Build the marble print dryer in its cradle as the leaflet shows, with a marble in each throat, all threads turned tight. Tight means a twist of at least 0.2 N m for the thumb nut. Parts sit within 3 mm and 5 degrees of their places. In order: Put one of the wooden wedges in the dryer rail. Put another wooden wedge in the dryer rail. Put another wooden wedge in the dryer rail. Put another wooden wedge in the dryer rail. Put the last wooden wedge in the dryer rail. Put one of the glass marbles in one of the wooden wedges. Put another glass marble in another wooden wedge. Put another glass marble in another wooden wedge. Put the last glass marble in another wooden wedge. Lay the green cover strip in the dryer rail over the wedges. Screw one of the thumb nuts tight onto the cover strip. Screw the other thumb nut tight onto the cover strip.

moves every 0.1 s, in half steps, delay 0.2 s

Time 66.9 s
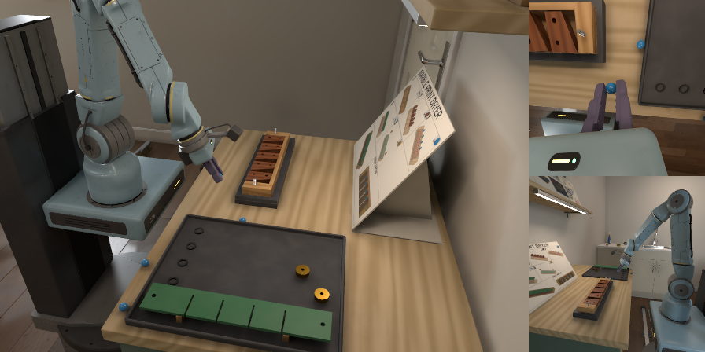C531 R481621447545589504508500400015e413521484

R583510578501480497500
R562516560502484499500
R543522541502488499500
R523524521
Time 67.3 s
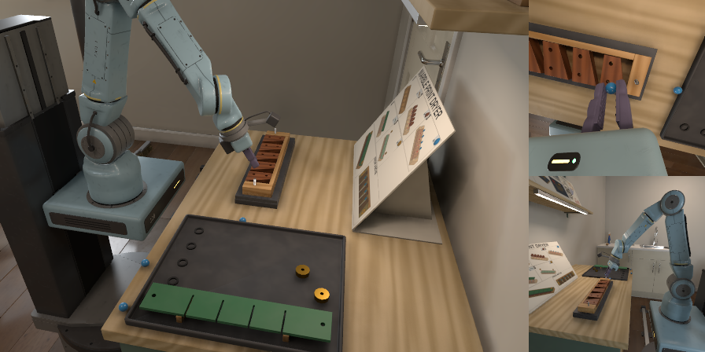C531 R500623464545589511524500403015e424523485

R509520506
R502514499
R500508500
R500504500
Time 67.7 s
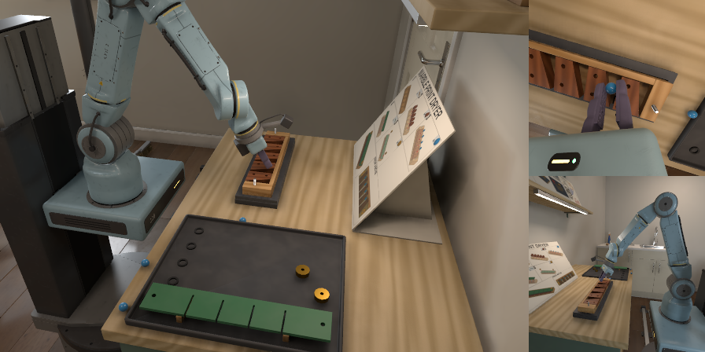C531 R504627468544589513527500404015e429525484

hold
hold
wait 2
R499504498
R499508498
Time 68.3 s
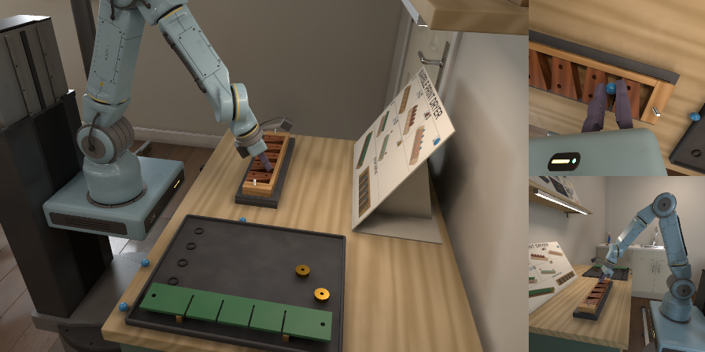C531 R505628468544589513527500404015e429525484

R502512499
R500510500
R500506500
hold
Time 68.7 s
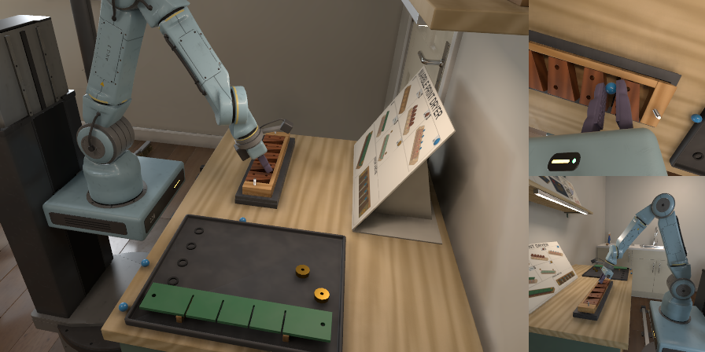C531 R504630468544589513527500404015e430526483

hold
R500500500500498500512
hold
hold
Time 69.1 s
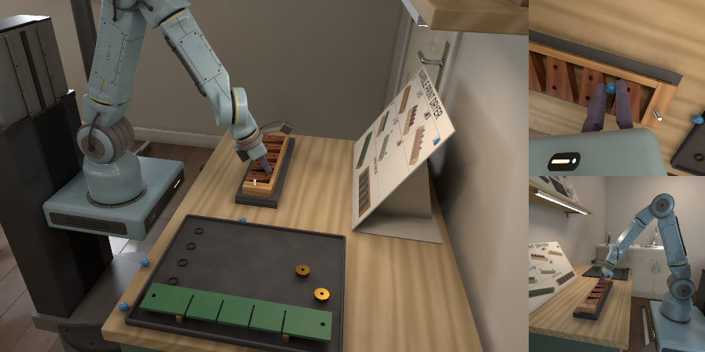C531 R505630468544589513528500404016e430526483

hold
hold
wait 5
R500488500
R499476498
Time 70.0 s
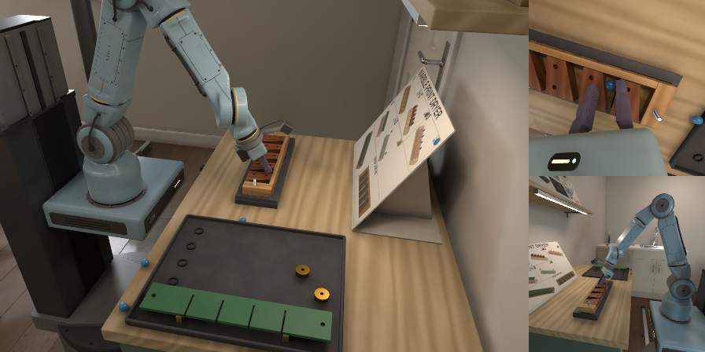C531 R505631468544589513528500404027e430526483

R497462495
R492456488498502501500
R482466471500504500500
R469482448500508500500
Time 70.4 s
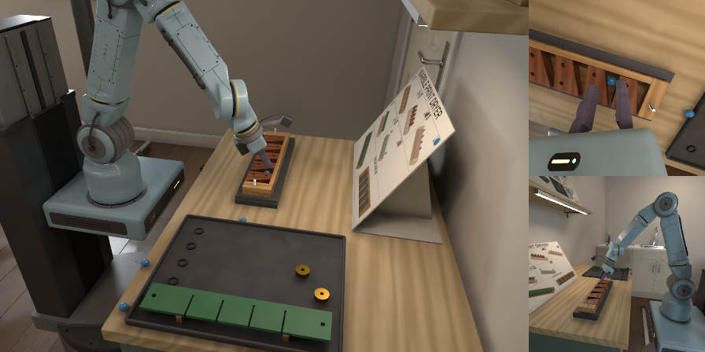C531 R504623467544589513528500404027e425524485

R454494420500510500500
R443498403499512498500
R438500395501514497500
R435500394502514499500
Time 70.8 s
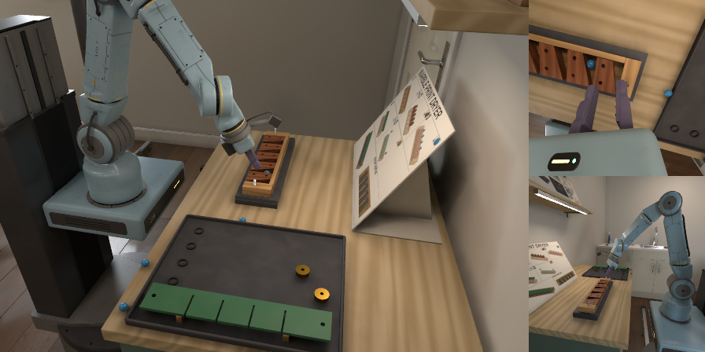C531 R494621451546588509521500402027e420523482

R436502392500514500500
R437502393500514500500
R436500392499514498500
R434500393499514498500
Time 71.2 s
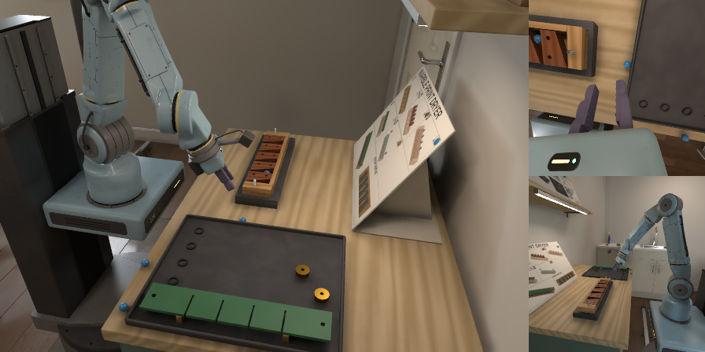C531 R480621428547588505510500401027e419523476

R436500392500514500500
R437500393500514500500e502514447
R434500393500514500500
R435502394499514498500
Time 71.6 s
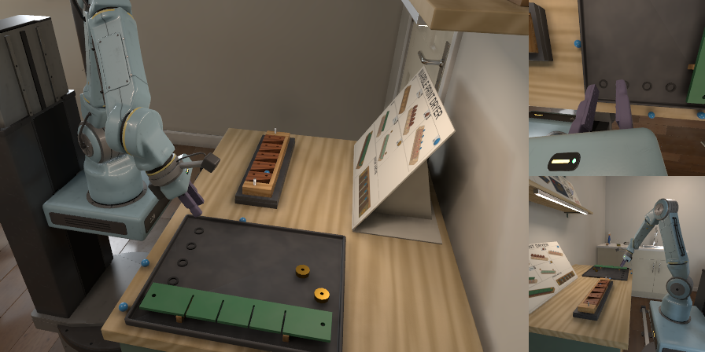C531 R465621404548588500500500400027e420526465

R437502393499514498500
R436502392499514498500
R437508398500514500500
R445514409500512500500
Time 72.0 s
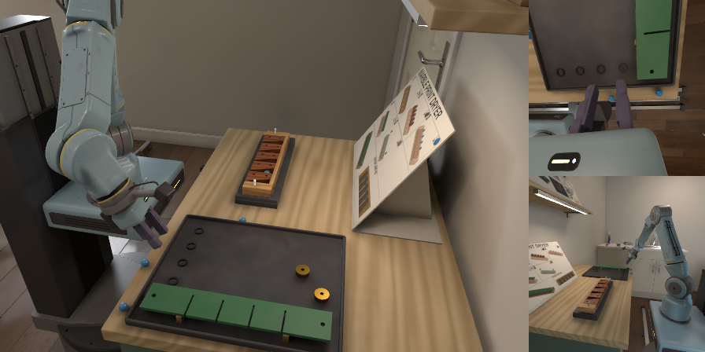C531 R450621381549587495490500401027e420531451

R458522430499510498500
R469530451499508498500
R486534474
R495536489
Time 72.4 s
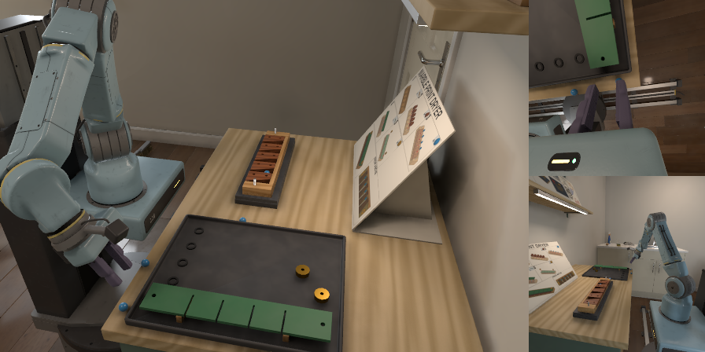C531 R440625365549587492482500402027e420538439

R500532500
R499526503
R500516500
R502510499
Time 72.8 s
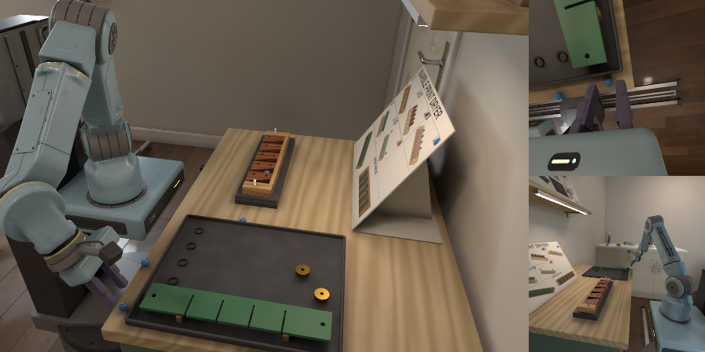C531 R440632364549587491482500402027e421541435

hold
R501502502
hold
hold
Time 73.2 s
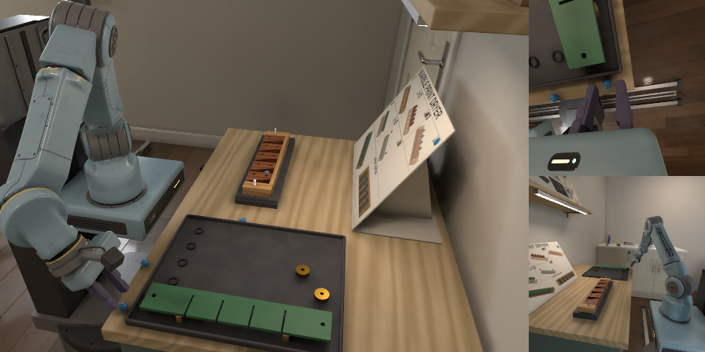C531 R440634364549587491482500402027e421541435

hold
R499506503
R499512506
R500514507
R501516509
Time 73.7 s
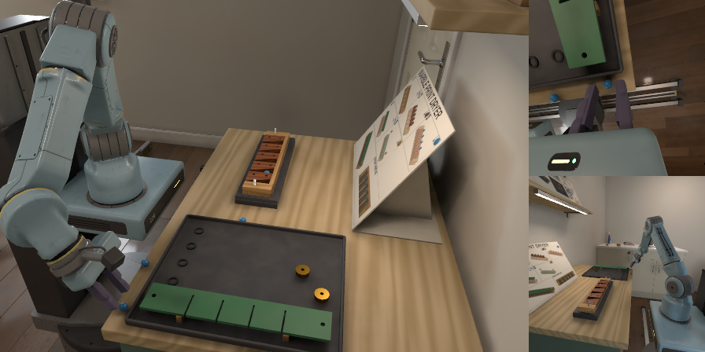C531 R440635365549587491482500402027e421541434

R502522506
R500526504
R500522504
R502514506
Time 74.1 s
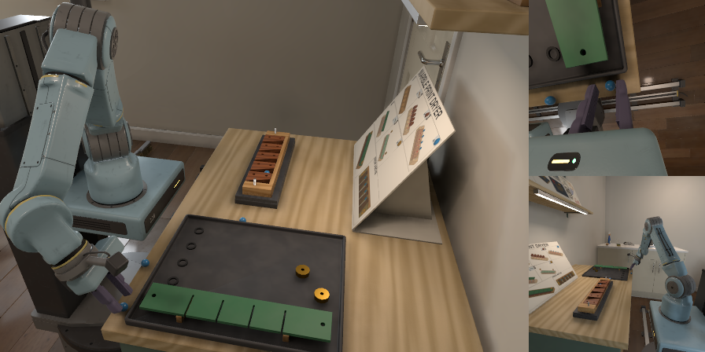C531 R440640366549587491482500402027e421543433

R500508504
hold
hold
R500500500500500500486
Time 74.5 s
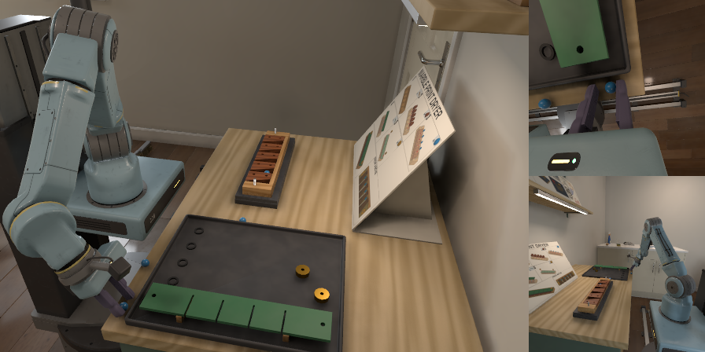C531 R440641367549587491482500402027e422543433

hold
hold
hold
hold
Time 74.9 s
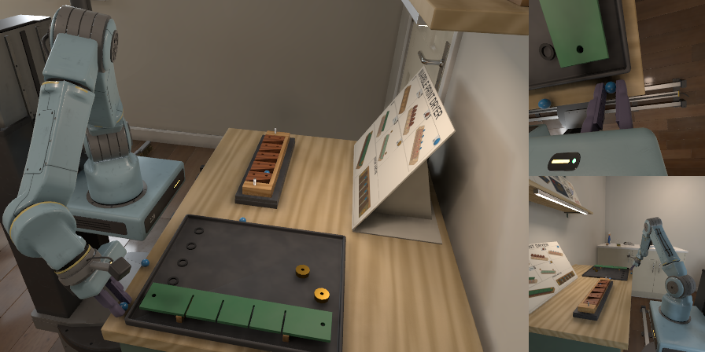C531 R440642367549587491482500402015e422543433

hold
R500490500
R500476500
R500456500
R500438500
R504428507
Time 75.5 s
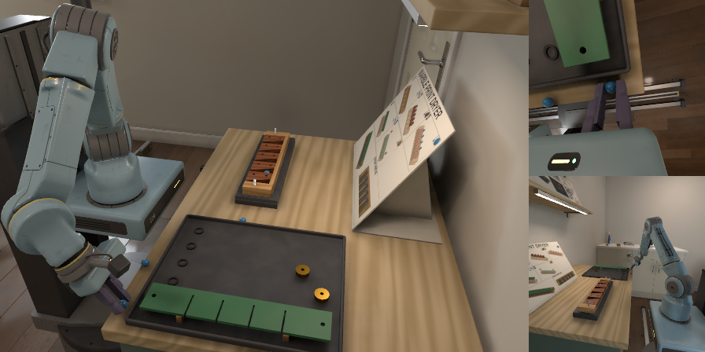C531 R440638367549587491482500402015e421541435

R509434518500498500500
R522450538501494502500
R534470561499492503500
R549488585499490503500
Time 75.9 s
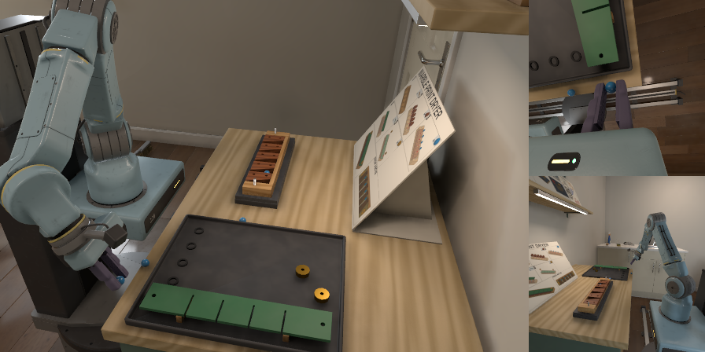C531 R442624370549587491483500401015e420535444

R556496599501488502500
R561500603501488502500
R559500604500488504500
R560500606500488504500
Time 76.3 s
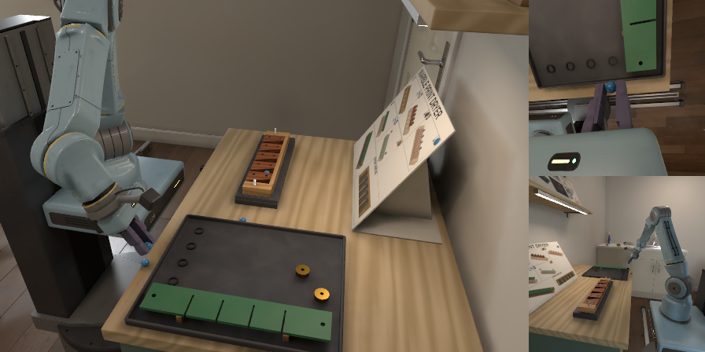C531 R453621388548588495491500400015e420528459

R558500603501488502500
R559500604501488502500
R559500604499488503500
R557500604499488503500
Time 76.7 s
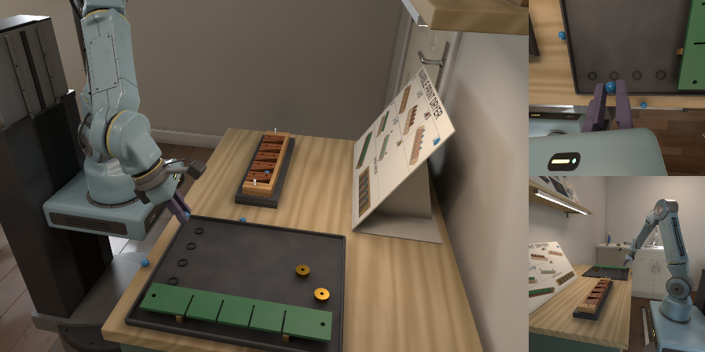C531 R466621411546589500500500400015e418524471

R559500607501486502500
R558500603501486502500
R559500604499488503500
R558498603499488503500
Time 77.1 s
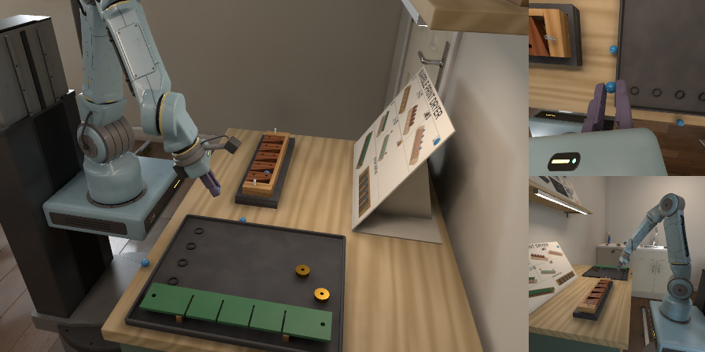C531 R479621434544590504509500400015e417522480

R559500604501488502500
R559502604501488502500
R558502606499486503500
R555506598499488503500
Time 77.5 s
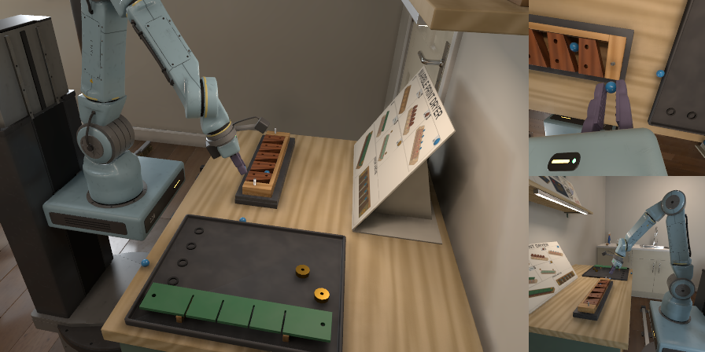C531 R493621457542590507518500402015e419522486

R550512587501490502500
R537518566501492502500
R523522544500494500500
R511522521
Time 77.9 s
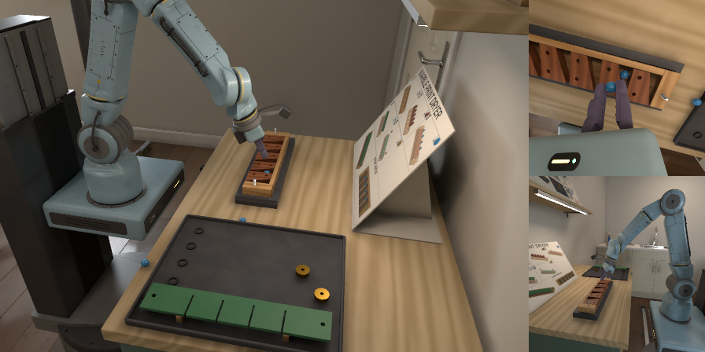C531 R505623477539591511526500404015e426524490

R504518507
R500512500
R500508500
hold
